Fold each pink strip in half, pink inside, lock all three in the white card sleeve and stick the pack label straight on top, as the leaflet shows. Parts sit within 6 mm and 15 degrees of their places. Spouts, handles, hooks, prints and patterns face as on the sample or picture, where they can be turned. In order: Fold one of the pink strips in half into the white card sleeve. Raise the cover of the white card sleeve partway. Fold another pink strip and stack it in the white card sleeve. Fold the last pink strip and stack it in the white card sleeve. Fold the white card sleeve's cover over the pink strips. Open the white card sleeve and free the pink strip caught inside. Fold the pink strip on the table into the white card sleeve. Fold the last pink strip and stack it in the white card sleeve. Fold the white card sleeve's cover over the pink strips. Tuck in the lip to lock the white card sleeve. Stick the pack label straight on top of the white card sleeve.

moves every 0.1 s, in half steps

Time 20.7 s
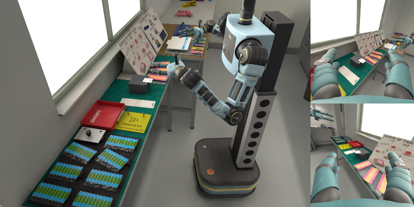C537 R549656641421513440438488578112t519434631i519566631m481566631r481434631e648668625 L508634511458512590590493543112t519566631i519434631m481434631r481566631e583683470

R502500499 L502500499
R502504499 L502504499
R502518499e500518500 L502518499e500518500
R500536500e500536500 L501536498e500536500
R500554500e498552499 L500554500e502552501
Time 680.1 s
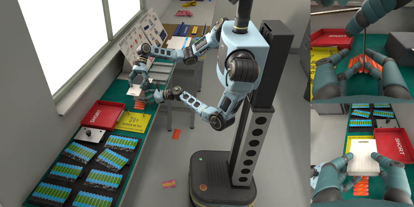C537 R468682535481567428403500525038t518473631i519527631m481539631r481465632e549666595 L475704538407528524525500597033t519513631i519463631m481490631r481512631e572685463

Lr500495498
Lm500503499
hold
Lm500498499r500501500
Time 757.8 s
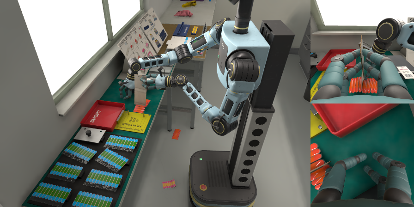C537 R449713551472595485429490569012t518502626i519530631m481511631r481421624e537657582 L478673532406516531532500595000t519505629i519494630m481497630r481508630e573686456

Rm500501498
Rm500501499
hold
Rm500500501
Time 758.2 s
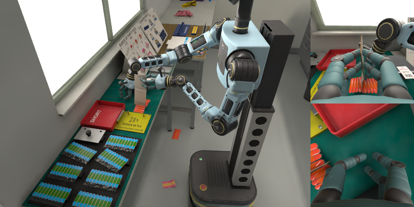C537 R449713551473595484429491569012t518502626i519530631m481511630r481421624e537657582 L478673532406516531532500595000t519505629i519494630m481497630r481508630e573686456

hold
Lt499477485
hold
hold
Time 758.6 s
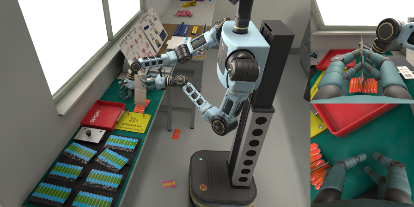C537 R449713551473595485429491569012t518502626i519530631m481511631r481421624e537657582 L478673532406516531532500595000t519505629i519494630m481497630r481508630e573686456

hold
hold
Rm500499501
hold
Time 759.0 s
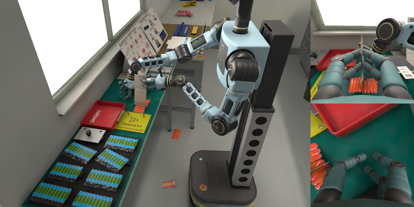C537 R449713551473595485429491569012t518502626i519530631m481511631r481421624e537657582 L478673532406516531532500595000t519505629i519494630m481497630r481508630e573686456

hold
Rm500499500
hold
Rm500499499
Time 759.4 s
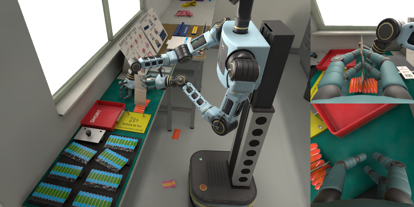C537 R449713551472595485429490569012t518502626i519530631m481511632r481421624e537657582 L478673532406516531532500595000t519505629i519494630m481497630r481508630e573686456

Rm500500499
Rm500500498
hold
hold
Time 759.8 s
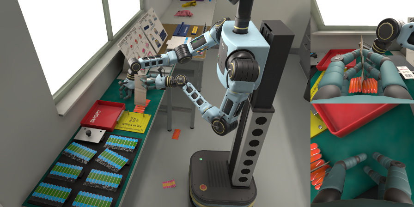C537 R449713551473595485429491569012t518502626i519530631m481510630r481421624e537657582 L478673532406516531532500595000t519505629i519494630m481497630r481508630e573686456

Rm500501501
hold
hold
hold
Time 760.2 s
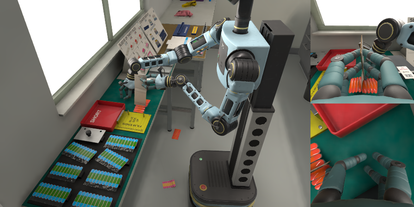C537 R449713551473595484429491569012t518502626i519530631m481511631r481421624e537657582 L478673532406516531532500595000t519505629i519494630m481497630r481508630e573686456

hold
Rm500499501
hold
Rm500498501
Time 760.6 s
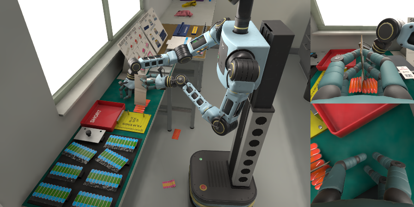C537 R449713551472595485429490569012t518502626i519530631m481511631r481421624e537657582 L478673532406516531532500595000t519505629i519494630m481497630r481508630e573686456

hold
Rm500498500
Rm500499499
Rm500499498
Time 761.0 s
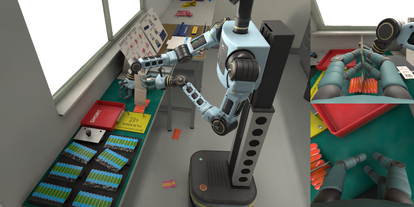C537 R449713551472595485429490569012t518502626i519530631m481511632r481420624e537657582 L478673532406516531532500595000t519505629i519494630m481497630r481508630e573686456

Rm500499498
Rm500500498
Rm500501500
Rm500501501
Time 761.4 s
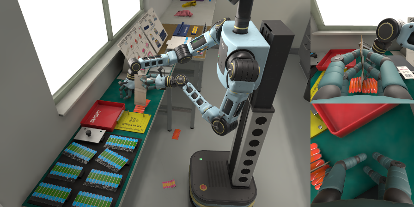C537 R449713551473595485429491569012t518502626i519530631m481510630r481421624e537657582 L478673532406516531532500595000t519505629i519494630m481497630r481508630e573686456

hold
hold
hold
hold
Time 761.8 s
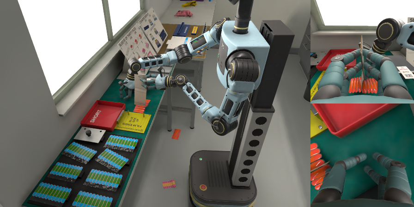C537 R449713551473595485429491569012t518502626i519530631m481511631r481421624e537657582 L478673532406516531532500595000t519505629i519494630m481497630r481508630e573686456

Rm500501501
hold
hold
hold
